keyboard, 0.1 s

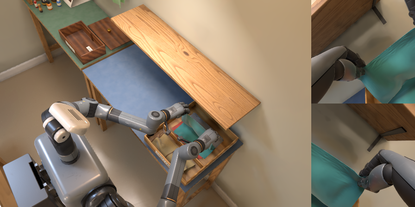R 354 1247 659, 43 83 35, 65 -56 52, 0, tips 17 41 124, 24 51 125, 6 50 125, -13 47 121. L 219 1257 800, 46 83 32, -67 56 -48, 0, tips 17 -61 118, 26 -70 124, 6 -70 124, -14 -66 121. Base. Camera 2259, 4 82 57, 100 -5 0

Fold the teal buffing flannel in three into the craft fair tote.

R> a7 f5 s4 k1 j1 L> a6 f5 s4 k1 j1
